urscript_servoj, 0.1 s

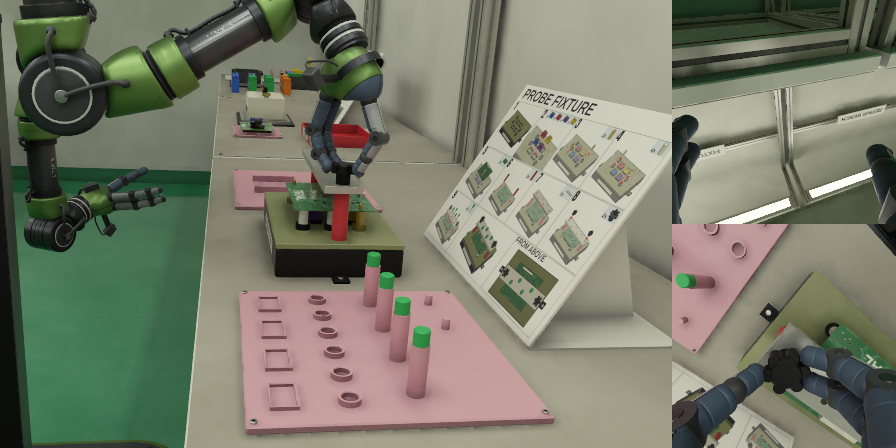R joints -5 -1 122 -30 -93 -139, 474 -241 151, 0 0 -100, -71 71 0, 26, tips 0 -23 144, 12 21 146, -12 21 146. L joints -8 -20 22 -113 -108 93, 148 364 -28, 91 27 31, -32 94 14, 126, tips 0 75 145, 12 -74 147, -12 -74 147. Torso joints 709. Base. Camera 312 -1118 325, 17 95 -28, 99 -16 6
servoj([-0.0886, -0.0123, 2.1367, -0.5177, -1.6229, -2.4283]) # right
rq_move(201) # right
set_thumb([0.000, -0.023, 0.144]) # right
set_index([0.012, 0.021, 0.146]) # right
set_middle([-0.012, 0.021, 0.146]) # right
servoj([-0.1477, -0.3447, 0.3867, -1.9794, -1.8817, 1.6292]) # left
rq_move(0) # left
set_thumb([0.000, 0.075, 0.145]) # left
set_index([0.012, -0.074, 0.147]) # left
set_middle([-0.012, -0.074, 0.147]) # left
set_torso([0.709])
set_base([0.000, 0.000, 0.0000])

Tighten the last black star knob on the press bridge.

servoj([-0.1065, 0.0060, 2.1198, -0.5867, -1.6871, -2.3186]) # right
rq_move(231) # right
set_thumb([0.000, -0.001, 0.136]) # right
set_index([0.012, 0.004, 0.140]) # right
set_middle([-0.012, 0.004, 0.140]) # right
servoj([-0.1492, -0.3415, 0.3798, -1.9768, -1.8832, 1.6330]) # left
